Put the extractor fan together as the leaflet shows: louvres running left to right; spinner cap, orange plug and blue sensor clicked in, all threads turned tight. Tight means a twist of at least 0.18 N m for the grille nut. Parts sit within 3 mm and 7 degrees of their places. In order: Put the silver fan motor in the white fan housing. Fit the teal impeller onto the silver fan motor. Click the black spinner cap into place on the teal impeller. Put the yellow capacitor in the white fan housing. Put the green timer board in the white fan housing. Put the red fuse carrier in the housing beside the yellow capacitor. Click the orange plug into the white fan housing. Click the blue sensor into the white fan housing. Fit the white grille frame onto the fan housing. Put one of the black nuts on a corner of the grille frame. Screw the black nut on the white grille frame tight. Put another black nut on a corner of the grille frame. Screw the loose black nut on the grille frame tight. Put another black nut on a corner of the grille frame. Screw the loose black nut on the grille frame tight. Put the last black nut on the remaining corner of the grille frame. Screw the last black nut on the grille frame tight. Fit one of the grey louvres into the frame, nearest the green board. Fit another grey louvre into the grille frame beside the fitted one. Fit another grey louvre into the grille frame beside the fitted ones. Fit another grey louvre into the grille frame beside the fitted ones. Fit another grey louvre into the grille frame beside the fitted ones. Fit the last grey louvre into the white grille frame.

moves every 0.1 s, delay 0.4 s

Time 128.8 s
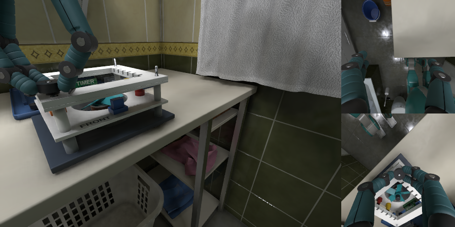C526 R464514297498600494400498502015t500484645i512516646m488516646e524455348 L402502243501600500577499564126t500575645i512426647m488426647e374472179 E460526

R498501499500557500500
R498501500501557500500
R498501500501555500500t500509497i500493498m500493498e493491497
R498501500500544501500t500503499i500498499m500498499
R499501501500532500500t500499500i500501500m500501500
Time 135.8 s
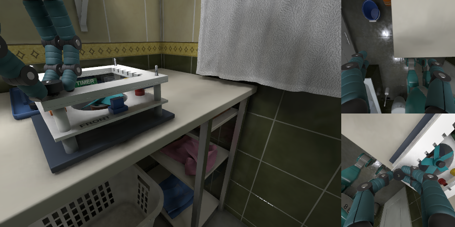C526 R463515297500600500514500599015t500483645i512515647m488516647e520447345 L402502243501600500577499564126t500575645i512426647m488426647e374471179 E460526

R500500500500500500500t500495500i500506500m500504500
Rt500497500
R500500500500498500500i500503500
R500500500500488500500i500501500
R501500500500474500500
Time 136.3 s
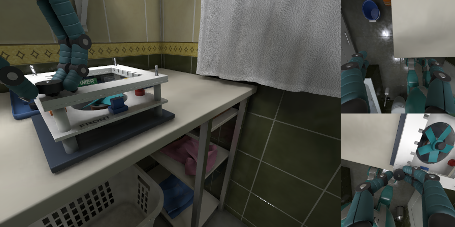C526 R463515297500600500544500590022t500479646i512518647m488519647e520446345 L402502243501600500577499564126t500575645i512426647m488426647e374471179 E460526

R501500500500459500500e501502501
R501500500500448500500
R501500500500442499500
R501501500500441499500
R500500501499441500500e501505501
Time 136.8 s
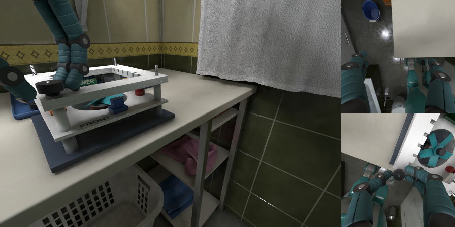C526 R463514297500600500526500596029t500476646i512523647m488522647e520447345 L402502243501600500577499564126t500575645i512426647m488426647e374471179 E460526

R501500501499441500500
R501499501500441500500
R500500501500441500500e500505501
R500501501500441500500
R500500501500441500500
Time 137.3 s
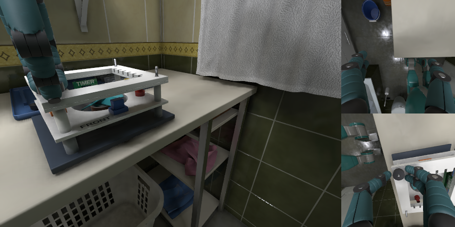C526 R464515297500600500430500571029t500476646i512523647m488522647e520450346 L402502243501600500577499564126t500575645i512426647m488426647e374472179 E460526

R500500500500441499500e499505501
R499500500500441499500
R499500501500441500500
R499500501500441500500e499504500
R499500500500441500500
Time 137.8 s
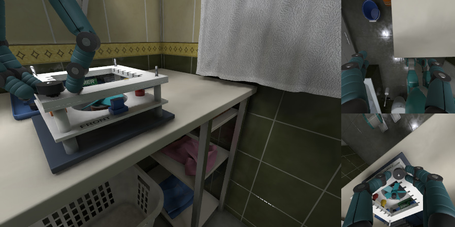C526 R464515297499600500405499469029t500476646i512523647m488522647e521453347 L402502243501600500577499564126t500575645i512426647m488426647e374472179 E460526

R499500500500441500500
R499500500500441499500e498503500
R499500500500441499500
R499500499500441500500
R500500499499441500500
